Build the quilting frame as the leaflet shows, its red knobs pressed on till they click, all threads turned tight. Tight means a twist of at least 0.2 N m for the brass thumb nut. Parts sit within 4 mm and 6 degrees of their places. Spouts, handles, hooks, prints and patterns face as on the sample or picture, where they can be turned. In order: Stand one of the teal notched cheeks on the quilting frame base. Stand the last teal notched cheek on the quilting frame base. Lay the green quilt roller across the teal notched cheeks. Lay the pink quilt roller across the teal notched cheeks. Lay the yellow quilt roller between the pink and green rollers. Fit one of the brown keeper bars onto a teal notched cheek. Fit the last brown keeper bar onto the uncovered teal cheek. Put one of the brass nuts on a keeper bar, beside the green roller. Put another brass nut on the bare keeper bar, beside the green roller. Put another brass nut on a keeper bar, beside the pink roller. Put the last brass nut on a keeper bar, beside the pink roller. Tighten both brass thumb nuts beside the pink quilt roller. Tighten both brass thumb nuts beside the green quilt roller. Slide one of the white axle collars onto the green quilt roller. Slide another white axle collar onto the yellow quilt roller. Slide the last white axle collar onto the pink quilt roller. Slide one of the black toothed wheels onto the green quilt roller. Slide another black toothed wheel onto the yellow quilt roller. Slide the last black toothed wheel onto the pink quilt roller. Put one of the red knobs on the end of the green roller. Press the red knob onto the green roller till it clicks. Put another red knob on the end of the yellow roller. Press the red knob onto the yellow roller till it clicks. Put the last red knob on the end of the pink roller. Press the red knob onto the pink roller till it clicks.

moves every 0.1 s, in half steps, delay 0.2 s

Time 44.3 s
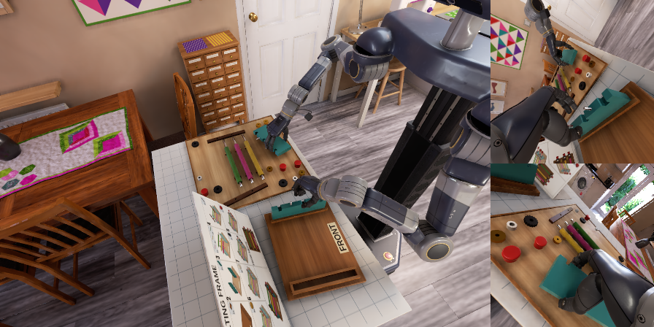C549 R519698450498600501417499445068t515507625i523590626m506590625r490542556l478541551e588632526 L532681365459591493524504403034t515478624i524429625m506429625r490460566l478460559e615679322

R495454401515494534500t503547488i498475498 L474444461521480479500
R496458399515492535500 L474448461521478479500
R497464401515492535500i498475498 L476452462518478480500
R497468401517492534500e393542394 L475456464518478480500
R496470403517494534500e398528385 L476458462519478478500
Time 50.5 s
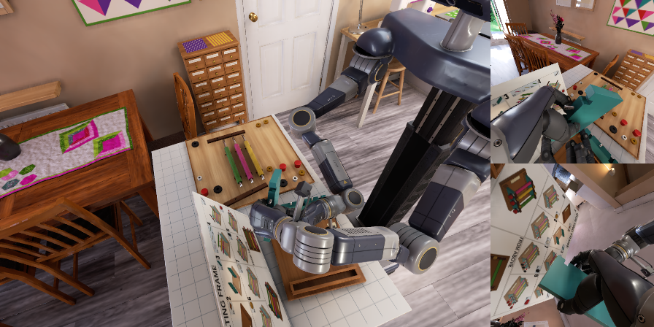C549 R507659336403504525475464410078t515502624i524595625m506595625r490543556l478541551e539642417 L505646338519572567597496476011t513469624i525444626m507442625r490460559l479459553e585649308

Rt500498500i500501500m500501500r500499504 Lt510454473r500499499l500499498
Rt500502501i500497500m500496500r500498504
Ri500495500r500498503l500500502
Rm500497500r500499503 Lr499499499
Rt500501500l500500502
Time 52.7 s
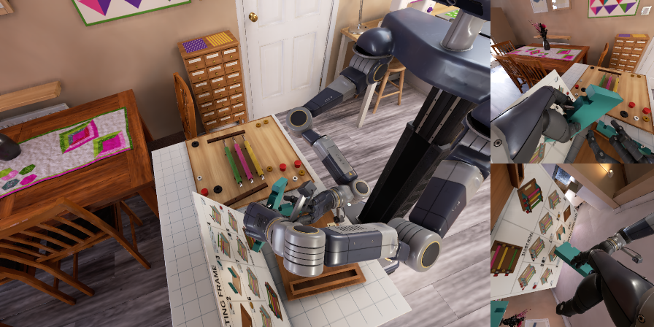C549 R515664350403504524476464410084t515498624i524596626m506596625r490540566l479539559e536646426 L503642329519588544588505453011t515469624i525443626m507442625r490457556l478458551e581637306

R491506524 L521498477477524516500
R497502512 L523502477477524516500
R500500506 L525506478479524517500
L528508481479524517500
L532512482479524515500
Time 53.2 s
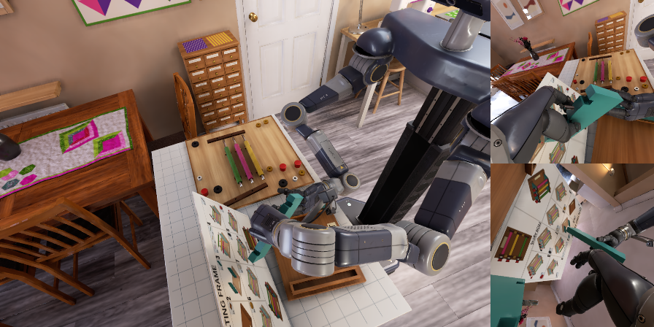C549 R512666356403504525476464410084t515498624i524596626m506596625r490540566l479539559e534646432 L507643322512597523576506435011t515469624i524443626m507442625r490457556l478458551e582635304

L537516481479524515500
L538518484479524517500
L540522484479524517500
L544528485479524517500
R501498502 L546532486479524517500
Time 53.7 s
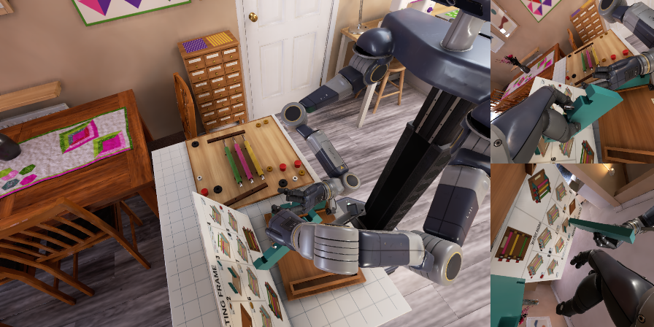C549 R512666356403504525475464410084t515498624i524596626m506596625r490540566l479539559e534646432 L516647315499600501558501419011t515469624i524443626m507442625r490457556l478458551e589640300

L548536487479524515500t511454473e549536489
L551542488477524514500
L555548491479524517500
L558556494479524517500
L560564494479524515500t507454473i493529484m498518489
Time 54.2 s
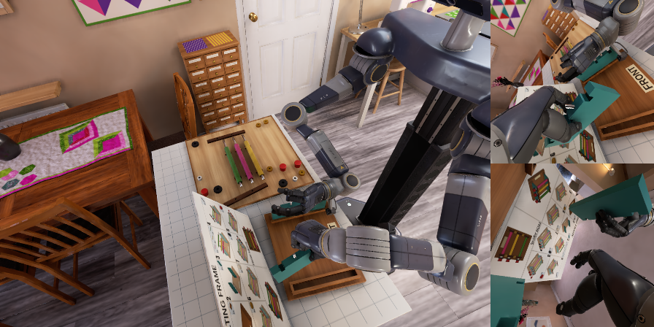C549 R512666356403504525475464410084t515498624i524596626m506596625r490540566l479539559e534646432 L528658310481597482538491408011t518469624i524443626m507444625r490457556l478458551e602651297

L560574494479522515500
L555582497482520513500
L539578503487514509500t505454473m500516490
L522568504493508504500
L510550503
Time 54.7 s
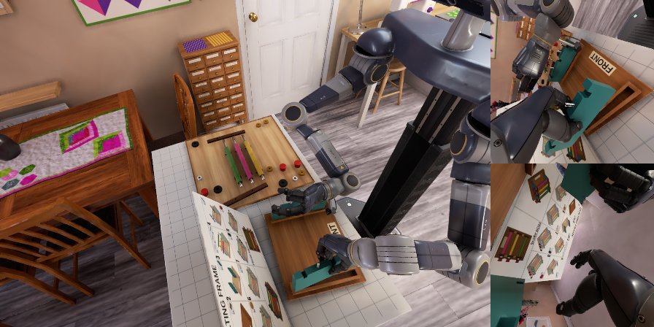C549 R512666356403504525475464410084t515498624i524596626m506596625r490540566l479539559e534646432 L542678308463588471522478405011t519469624i524442626m505445624r490457556l478458551e622669304

L503530503t504454474i493530483m502515491e514508510
L501512502
hold
hold
hold
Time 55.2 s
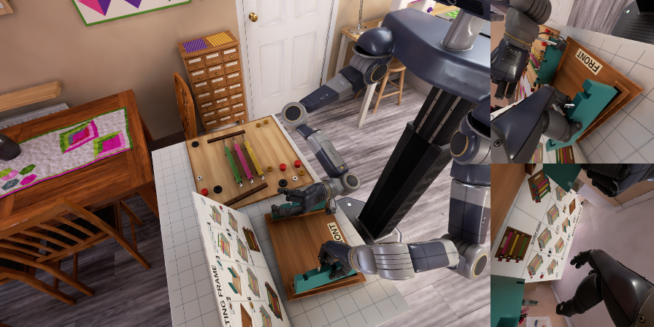C549 R512666356403504525475464410084t515498624i524596626m506596625r490540566l479539559e534646432 L544688308461587470520476405011t519469624i525443626m506444624r490457556l478458551e629675311

L501498504498504499500
L501500504499506498500
L501500504499508496500t503454474
L499500504497508495500
L499500504497508495500
L500500506497508497500
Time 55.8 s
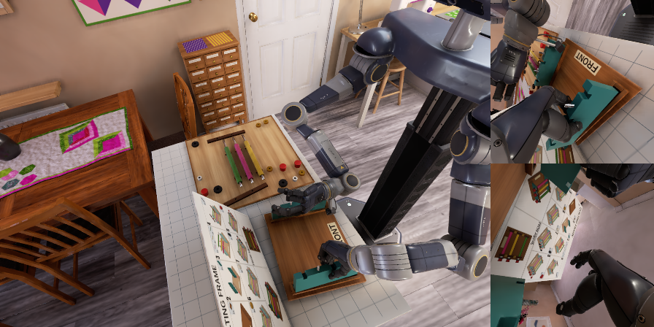C549 R512666356403504525475464410084t515498624i524596626m506596625r490540566l479539559e534646432 L544689308462588471516475404011t518469624i525443626m507444624r490457556l478458551e628674310

hold
hold
L502496501500500500500
hold
L501498502t507455475m498519490
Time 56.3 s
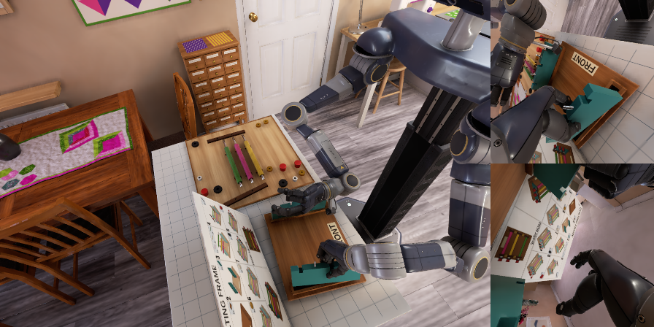C549 R512666356403504525475464410084t515498624i524596626m506596625r490540566l479539559e534646432 L544689309462588471510473404011t515469624i525443626m507442625r490457556l478458551e626673308

L501498502502498501500
L501498502501494502500
L503498503503492503500
L503498503503492505500
L503496503503492505500
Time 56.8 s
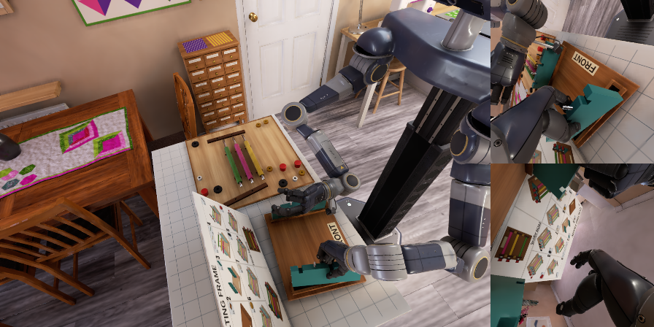C549 R512666356403504525475464410084t515498624i524596626m506596625r490540566l479539559e534646432 L544689308463588471512474404011t515469624i525443626m507442625r490457556l478458551e627673309

L504496501505492504500
L502498501505492504500
L501498502503492505500
L501498502503492505500
hold
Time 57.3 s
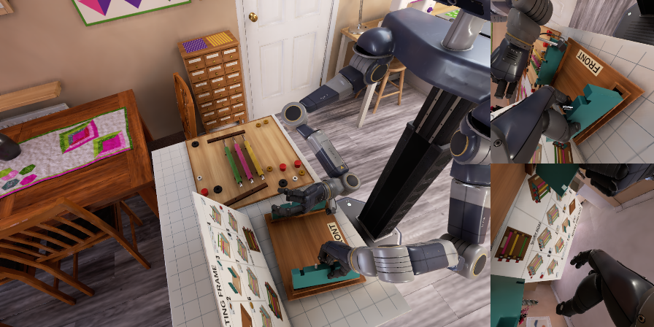C549 R512666356403504525475464410084t515498624i524596626m506596625r490540566l479539559e534646432 L544689308462588472520479404011t515469624i525444626m506442625r490457556l478458551e629675312

L503502503501498502500
L503506503
L501504502
L501502502
L503500503t508455475i492530483
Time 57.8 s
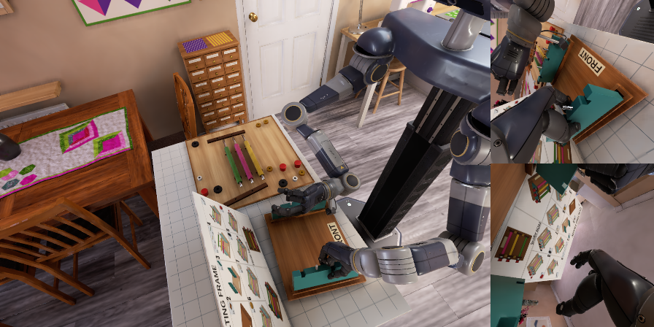C549 R512666356403504525475464410084t515498624i524596626m506596625r490540566l479539559e534646432 L544690308460587472525481405011t515469624i525443626m506442625r490457556l478458551e630677314

L505498504
L503498503499500498500
L501500502499500496500
hold
L501498504501500498500
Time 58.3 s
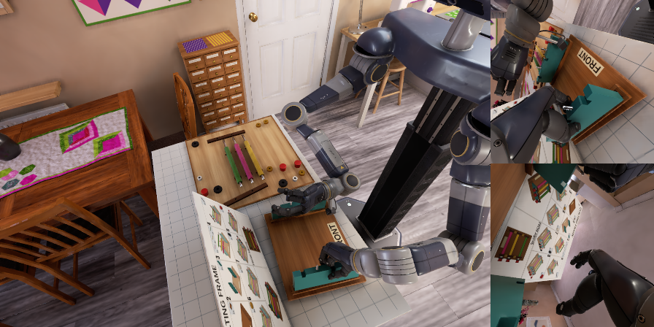C549 R512666356403504525475464410084t515498624i524596626m506596625r490540566l479539559e534646432 L545691308461588472525481405011t515469624i525444626m506442625r490457556l478458551e630677314

L500498506
L500498508
L500498506504500501500
L501496502508500502500
L503496497513500504500
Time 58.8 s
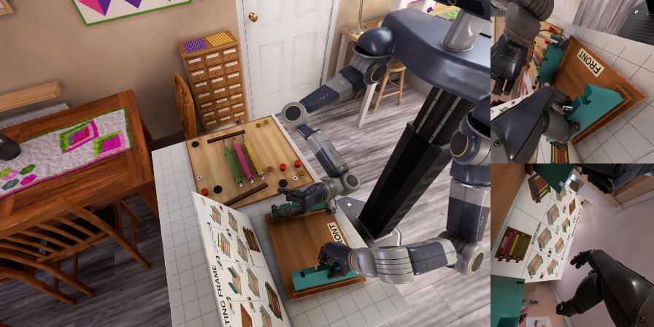C549 R512666356403504525475464410084t515498624i524596626m506596625r490540566l479539559e534646432 L544691309463589472524481405011t515469624i525444626m507442625r490457556l478458551e630677314

L504498493516500502500
L502500492518500503500
L502500492517500505500
L504500493515500504500
L504502493513500504500t508455475i492531482
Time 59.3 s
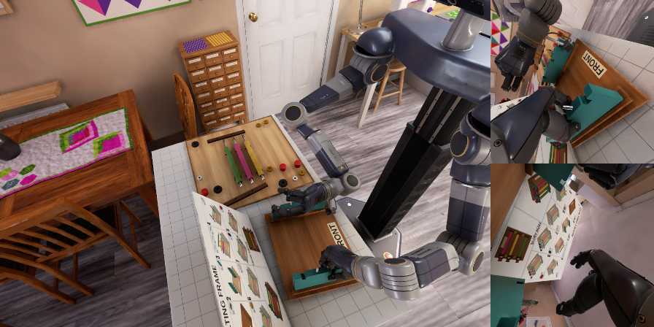C549 R512666356403504525475464410084t515498624i524596626m506596625r490540566l479539559e534646432 L544691307460590485525495403011t515469624i525444626m506442625r490457556l478458551e630677314

L503502497510500503500
L502502499
L502502501502500499500
hold
hold
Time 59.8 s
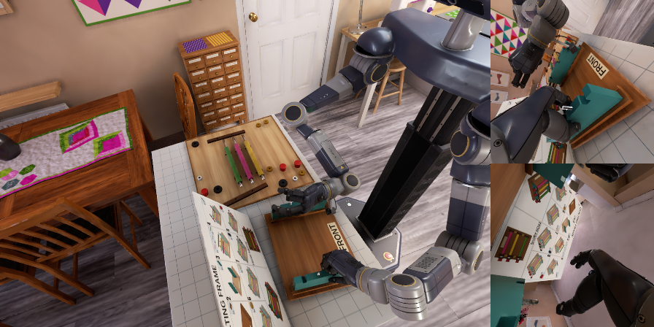C549 R512666356403504525475464410084t515498624i524596626m506596625r490540566l479539559e534646432 L545692306457590494525505403011t515469624i524443626m506442625r490457556l478458551e630677314

L501496502
L501490504498500499500
L500488506492500500500
L502488509485500500500
L501490511482500499500
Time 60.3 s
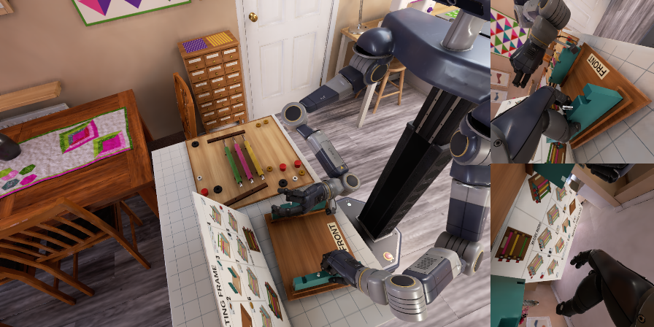C549 R512667356403504525475465410084t515498624i524596626m506596625r490540566l479539559e534646432 L544691306458591492525503403011t515469624i524443626m506442625r490457556l478458551e630677314

L499492512482500499500
L499494510482500499500
L499496510484500499500
L500494508485500500500
L500494508488500499500
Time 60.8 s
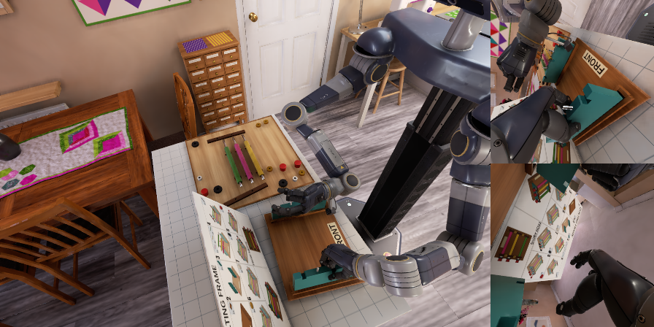C549 R512666356403504525475464410084t515498624i524596626m506596625r490540566l479539559e534646432 L544689308459589479525488404011t515469624i524443626m506442625r490457556l478458551e630677314

hold
L501496504
hold
L501496502498500501500
Le504498495
L503498503500500500500t509455476m499518491
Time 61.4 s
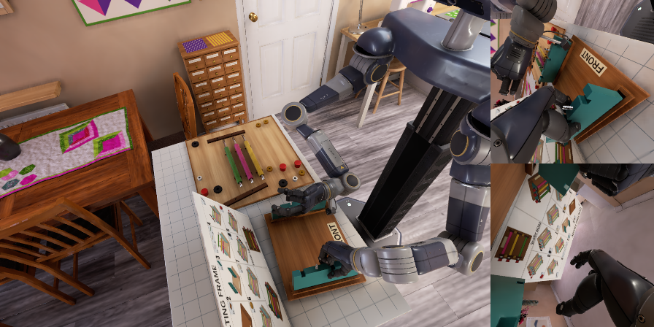C549 R512666356403504525475464410084t515498624i524596626m506596625r490540566l479539559e534646432 L544689308460588473525482405011t515469624i524443626m506442625r490457556l478458551e629677314

hold
hold
L501500502t507454475m505515493
L501504502
L503506503
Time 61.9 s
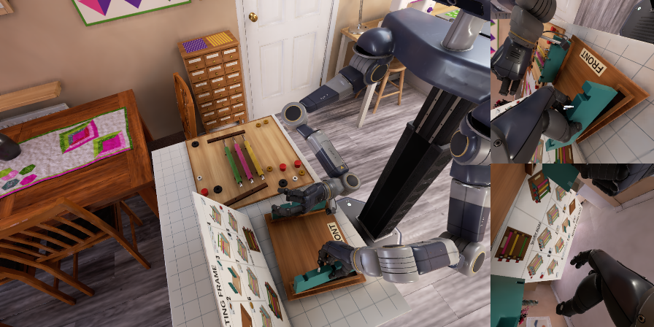C549 R512666356403504525475464410084t515498624i524596626m506596625r490540566l479539559e534646432 L544689308460587472525481405011t517470624i524443626m501445624r490457556l478458551e630677313

L503506503
L501504502
L501502502
L503500503
L505500504
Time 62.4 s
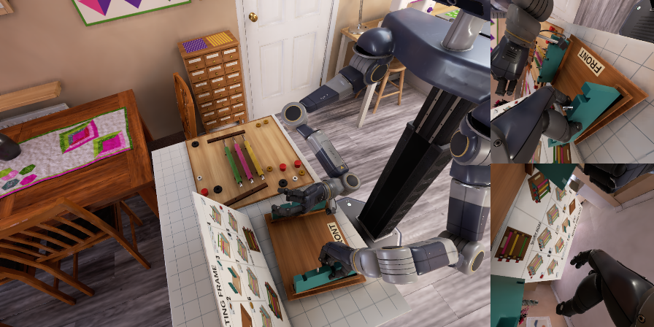C549 R512666356403504525475464410084t515498624i524596626m506596625r490540566l479539559e534646432 L544691308460587472525481405011t517470624i524444626m510444625r490457556l478458551e631678315

L505500504501500498500
L503500503501500496500
L499502502
L499502502501500498500
L499502504
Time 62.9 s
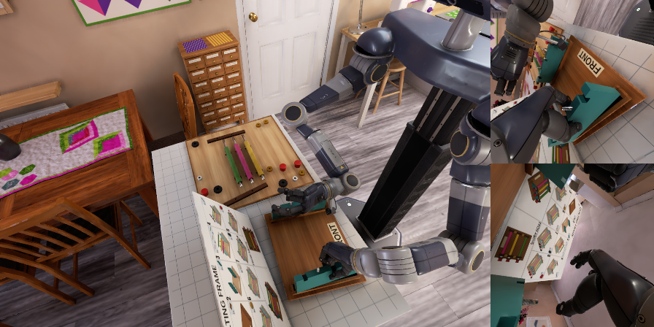C549 R512666356403504525475464410084t515498624i524596626m506596625r490540566l479539559e534646432 L545691309461588473525481405011t517470624i524444626m510444625r490457556l478458551e631677314

L498502506
L499502504504500501500
L499500502508500502500
L501500498512500501500t506454475i493529483
L502502494516500502500
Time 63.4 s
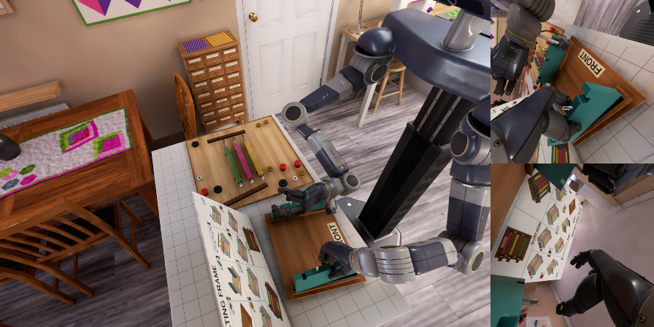C549 R512666356403504525475464410084t515498624i524596626m506596625r490540566l479539559e534646432 L544691309462589474525483405011t516470624i524444626m510444625r490457556l478458551e630677314

L502502492518500503500
L503504490518500503500
L503506490517502505500
L502506492515500504500
L501508496510500501500
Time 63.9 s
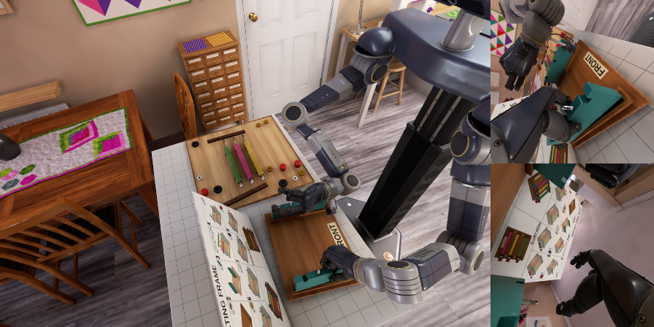C549 R512666356403504525475464410084t515498624i524596626m506596625r490540566l479539559e534646432 L545691307459590488525498403011t516470624i524444626m510444625r490457556l478458551e630677314

L501508498506500500500
Lm495516491
hold
L498508499
Lm505514492
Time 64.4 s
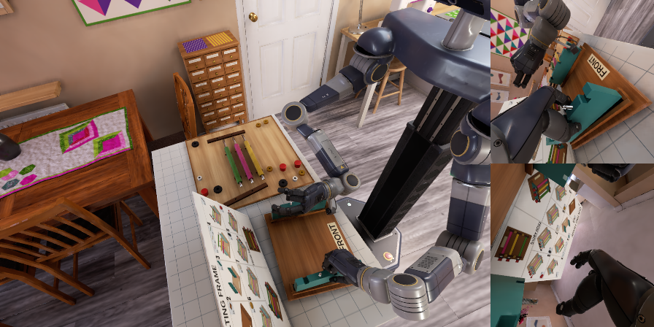C549 R512666356403504525475464410084t515498624i524596626m506596625r490540566l479539559e534646432 L545691307457590494525506403011t515470624i524444626m507443625r490457556l478458551e630677314

hold
L499502502
L501496502m499517491
L503492505496502499500
L502490507492502500500
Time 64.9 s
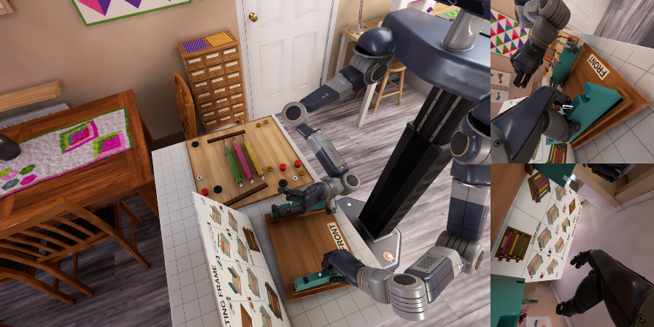C549 R512666356403504525475464410084t515498624i524596626m506596625r490540566l479539559e534646432 L545691306458590494526506403011t515469624i524444626m508443625r490457556l478458551e630677314

L502490509487502501500
L499492510484502499500m495518490
L499494510484504498500
L498494508484504498500
L498496508484502498500t510455475m502517491
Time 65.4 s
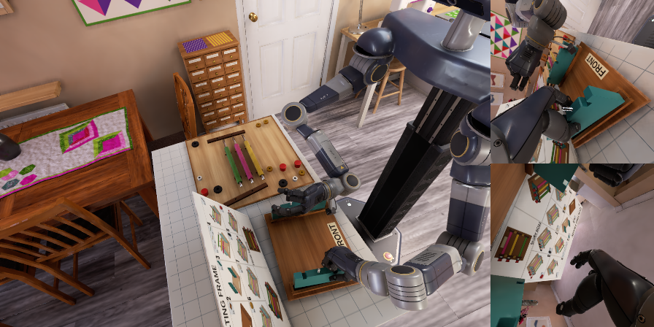C549 R512666356403504525475464410084t515498624i524596626m506596625r490540566l479539559e534646432 L545690307458590487524497403011t514469624i524444625m508442625r490457556l478458551e630677314

L498496508484502498500m504516492
L500496508486502498500
L500496508488502499500
Lt507455475m497517491
L501496502
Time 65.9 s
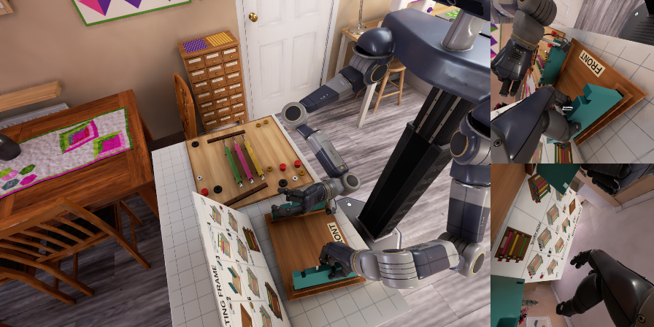C549 R512666356403504525475464410084t515498624i524596626m506596625r490540566l479539559e534646432 L544689308460588474521481404011t516470624i524444626m509443625r490457556l478458551e629676313

hold
hold
L501500502499498504500
L501500502500494506500e510506507
L501500504500492506500t508455475m496518490
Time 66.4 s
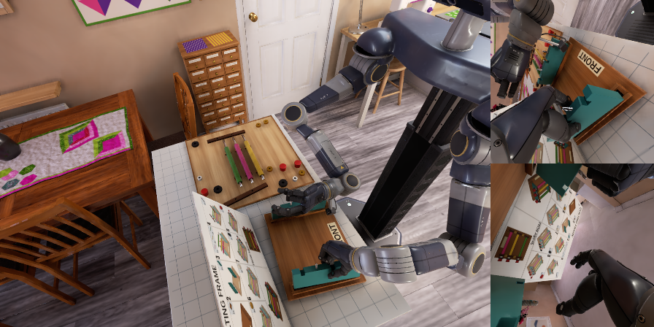C549 R512666356403504525475465410084t515498624i524596626m506596625r490540566l479539559e534646432 L544689308460588473521480404011t515470624i524444625m509442625r490457556l478458551e629676312

L501500502500494506500
L501500502501496504500
hold
hold
hold
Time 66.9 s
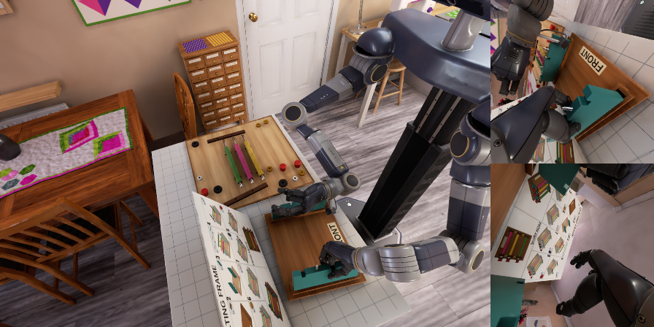C549 R512666356403504525475464410084t515498624i524596626m506596625r490540566l479539559e534646432 L544689308457586471527481406011t515470624i524444625m509442625r490457556l478458551e631678316

hold
L501500502
L501504502
L501506502t509455476
L501504502
L503502503
L505500504500502500500
